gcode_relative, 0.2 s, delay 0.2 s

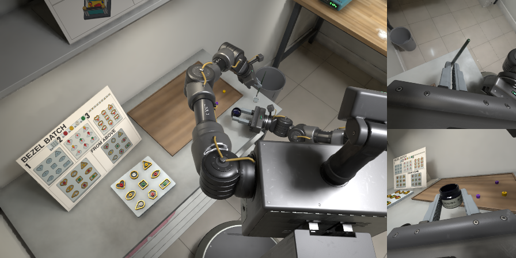R 540 139 88, 26 97 0, 97 -26 0, 42. L 680 40 132, 11 -63 -77, -98 -17 0, 5. Base. Camera -264 350 1267, 52 -2 -86, 4 -100 4

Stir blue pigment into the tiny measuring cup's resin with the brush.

T1 G91 G1 X0.0 Y0.0 Z0.0 A0.0 B0.0 C0.0 S32.7
T2 G91 G1 X0.0 Y-2.8 Z-3.2 A0.0 B0.0 C0.0 S0.0
